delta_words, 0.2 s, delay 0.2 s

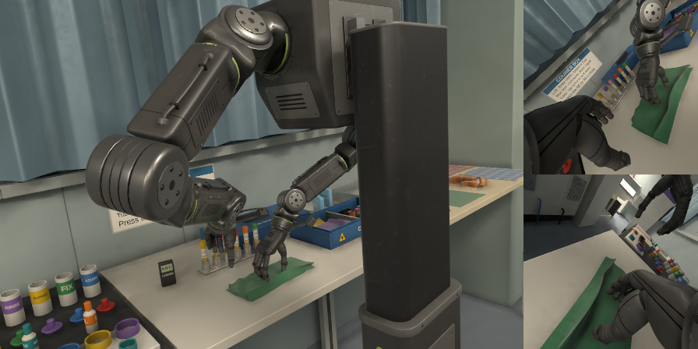R -12 457 978, 0 100 -1, -76 -1 -65, 52, tips 12 7 104, 18 71 105, 3 72 105, -11 72 102, -24 74 92. L -114 340 843, -4 99 14, 28 14 -95, 56, tips 13 -5 105, 18 -74 105, 3 -74 105, -11 -74 103, -23 -76 91. Base. Camera 473, -2 19 98, 99 10 0

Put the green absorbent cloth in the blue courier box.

R down 7 near 1 open 1t501501500i500500500m501500500r500499500l500500500 L right 0 open 1t500500500i500500500m501500500r500500500l500500500 B500500500
